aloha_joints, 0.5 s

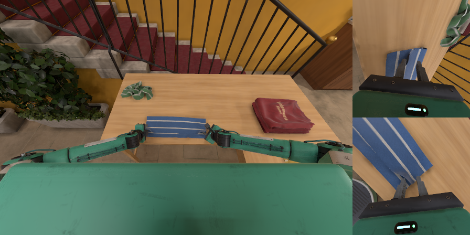R joints 36 53 -87 112 0 -46 -149, 487 -206 863, 60 22 -77, 73 -54 42, 29. L joints 25 50 -75 111 -10 -53 -4, 505 213 870, 71 -10 -70, 70 2 71, 29. Torso joints 830. Base. Head 0 57. Camera 124 0 1607, 54 0 -84, 0 -100 0
[0.443, 0.866, -1.310, 1.937, -0.170, -0.931, -0.063, 0.26, 0.628, 0.927, -1.522, 1.951, 0.002, -0.801, -2.592, 0.27, 0.830, 0.000, 0.000, 0.000, 0.002, 1.001]

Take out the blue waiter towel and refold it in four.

[0.424, 0.891, -1.285, 2.054, -0.114, -1.040, -0.038, 0.30, 0.660, 0.954, -1.515, 2.056, 0.116, -0.913, -2.586, 0.31, 0.830, 0.000, 0.000, 0.000, 0.002, 0.999]
